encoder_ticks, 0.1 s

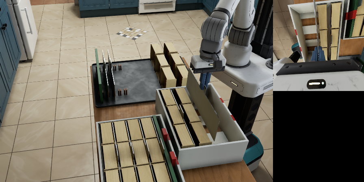R joints -28 25 85 0 69 -40, 562 264 246, 1 0 -100, 93 -38 1, 2. Torso joints 504. Base. Camera 1212 848 876, -41 -67 -62, -85 53 0
1731,2331,3017,2045,2834,1593,2,504,0,0,2048

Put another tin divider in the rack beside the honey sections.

1732,2346,3048,2047,2788,1592,0,504,0,0,2048
